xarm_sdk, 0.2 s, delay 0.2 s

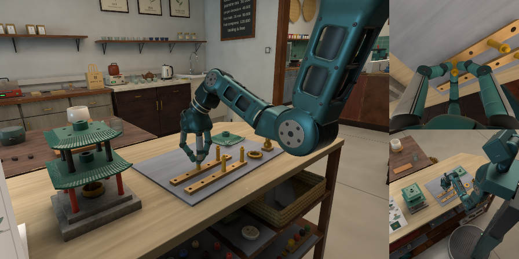R 432 -172 58, 0 0 -100, -100 -7 0, 9, tips 0 -12 152, 13 7 152, -10 6 152. Base. Camera 164 429 360, 40 -87 -30, -91 -40 -4
arm.set_servo_cartesian([431.6, -172.3, 57.6, 179.9, -0.2, -85.9])
arm.set_gripper_position(54)
arm.move_thumb(0.0, -12.5, 152.1)
arm.move_index(12.8, 7.4, 151.9)
arm.move_middle(-10.1, 5.8, 152.1)
base.move(0.0, 0.0, 0.0)

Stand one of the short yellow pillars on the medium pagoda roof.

arm.set_servo_cartesian([437.7, -164.8, 97.2, 179.9, -0.2, -84.9])
arm.set_gripper_position(0)
arm.move_thumb(0.0, -2.3, 146.9)
arm.move_index(-0.4, -0.2, 144.8)
arm.move_middle(3.0, -1.6, 144.0)
base.move(-0.2, 0.0, 0.0)
